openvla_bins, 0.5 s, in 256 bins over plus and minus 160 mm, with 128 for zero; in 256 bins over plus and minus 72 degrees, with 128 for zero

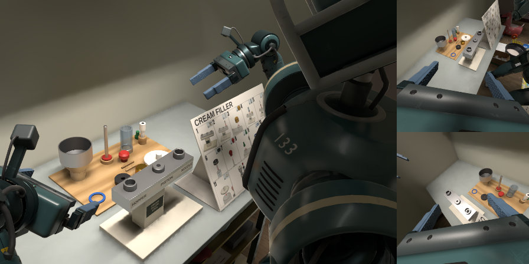R 8 -122 928, -82 57 -2, -31 -42 86, 110. L -221 95 548, 5 6 100, 90 43 -7, 110. Base. Camera 761, 10 -85 -52

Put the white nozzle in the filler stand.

128 128 128 128 128 128 255 128 128 128 128 128 128 255 147 132 131
